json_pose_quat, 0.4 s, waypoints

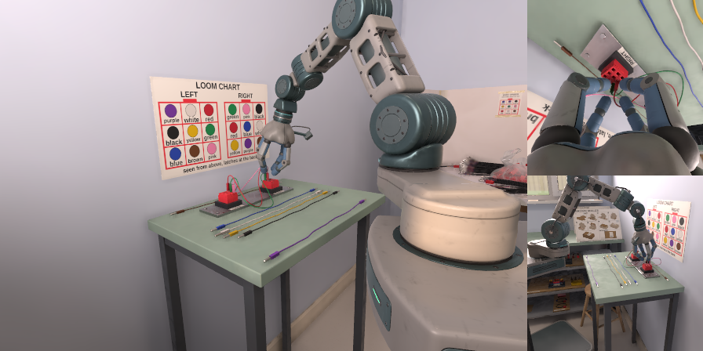R 428 -471 941, 29 -7 -95, 47 88 8, 29, tips 0 -24 157, 24 0 158, 0 24 157, -24 0 157. Base. Camera 239 434 1120, 22 -95 -22, -98 -22 -4
{"arm": {"position": [0.428, -0.471, 0.941], "rotation": [0.153, 0.246, 0.957, 0.001], "gripper": 0.029, "thumb": [0.000, -0.024, 0.157], "index": [0.024, 0.000, 0.158], "middle": [0.000, 0.024, 0.157], "ring": [-0.024, 0.000, 0.157]}, "base": [0.000, 0.000, 0.000]}

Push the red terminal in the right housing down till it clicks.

{"arm": {"position": [0.435, -0.468, 0.952], "rotation": [0.128, 0.310, 0.941, 0.042], "gripper": 0.045, "thumb": [0.000, -0.032, 0.157], "index": [0.032, 0.000, 0.158], "middle": [0.000, 0.032, 0.157], "ring": [-0.032, 0.000, 0.157]}}
